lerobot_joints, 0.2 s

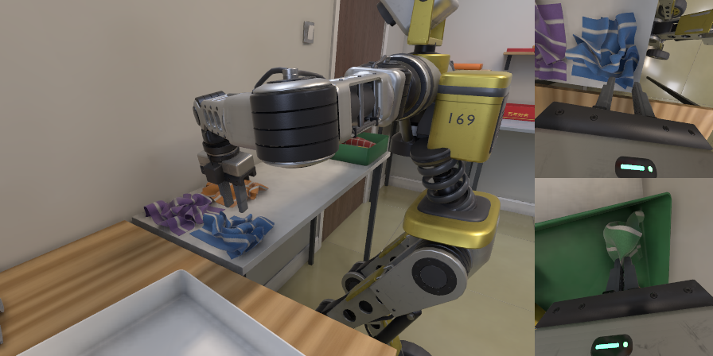R joints 71 75 -86 83 -98 44 -81, 529 -478 72, 52 2 -85, 85 3 52, 4. L joints 93 97 -101 128 -83 77 -62, 287 340 114, 0 -24 -97, -100 1 0, 31. Torso joints 339. Base. Camera -150 805 413, 57 -75 -35, -79 -61 1
{"right_j1.pos": 71.3, "right_j2.pos": 74.9, "right_j3.pos": -86.1, "right_j4.pos": 83.2, "right_j5.pos": -97.9, "right_j6.pos": 44.0, "right_j7.pos": -81.1, "right_grip.pos": 4, "left_j1.pos": 93.3, "left_j2.pos": 97.4, "left_j3.pos": -101.1, "left_j4.pos": 127.9, "left_j5.pos": -82.8, "left_j6.pos": 77.1, "left_j7.pos": -61.9, "left_grip.pos": 28, "t1.pos": 339.1, "forward.pos": 0.0, "left.pos": 0.0, "turn_left.pos": 0.0}

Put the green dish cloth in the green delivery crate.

{"right_j1.pos": 69.8, "right_j2.pos": 76.2, "right_j3.pos": -86.6, "right_j4.pos": 84.8, "right_j5.pos": -98.4, "right_j6.pos": 42.5, "right_j7.pos": -80.3, "right_grip.pos": 0, "left_j1.pos": 93.3, "left_j2.pos": 97.4, "left_j3.pos": -101.1, "left_j4.pos": 127.9, "left_j5.pos": -82.8, "left_j6.pos": 77.1, "left_j7.pos": -61.9, "left_grip.pos": 28, "t1.pos": 339.2, "forward.pos": 0.0, "left.pos": 0.0, "turn_left.pos": 0.0}
